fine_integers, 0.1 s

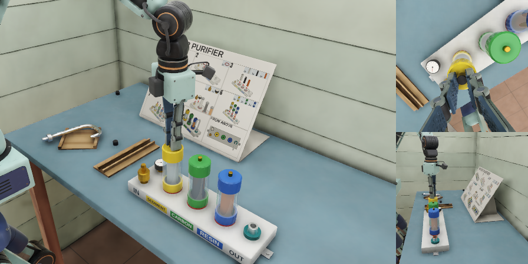R 355 -301 1023, 1 0 -100, -34 -94 0, 16. Base. Camera -163 -768 1471, 68 52 -52, 63 -78 4
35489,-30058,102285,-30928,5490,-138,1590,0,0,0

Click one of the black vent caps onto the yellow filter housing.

35418,-29985,101138,-30887,5472,-63,835,20,-3,-1
